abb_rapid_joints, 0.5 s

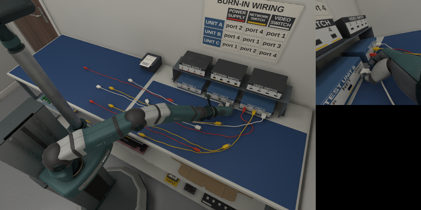R joints -53 77 46 -8 71, 553 716 891, -7 85 -52, 100 7 -2, 7, tips 16 32 124, 15 63 125, 6 45 63. Torso joints 632. Base. Camera 629 -45 1819, -37 50 -78, 86 49 -10
MoveAbsJ [-53.0,77.5,45.7,-8.0,70.8], vmax, fine, tool0;
g_MoveTo 6.8;
Set_thumb [15.9,31.8,123.8];
Set_index [15.3,62.7,124.7];
Set_middle [6.4,44.6,62.7];
Set_torso [632.0];
Set_base [0.0,0.0,0.0];

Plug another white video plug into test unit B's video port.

MoveAbsJ [-53.0,77.1,46.8,-8.7,70.8], vmax, fine, tool0;
g_MoveTo 0.0;
Set_thumb [17.3,41.9,120.9];
Set_index [16.3,52.3,121.6];
Set_middle [6.3,44.4,63.5];
